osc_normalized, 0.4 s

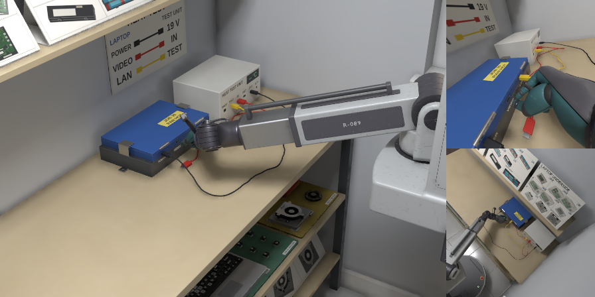R 764 95 68, 77 2 -64, 3 -100 0, 0, tips 15 39 122, 17 53 120, 6 36 86, -9 31 78, -18 32 70. Base. Camera -300 1497 1074, 47 -72 -51, -84 -54 -2

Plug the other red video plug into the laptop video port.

[-0.108, 0.033, 0.028, -0.013, 0.058, 0.193, 0.71, 0.000, -0.090, 0.002, -0.010, 0.096, 0.014, 0.000, 0.000, 0.000, 0.000, 0.000, 0.000, 0.000, 0.000, 0.000, 0.000, 0.000, 0.000]
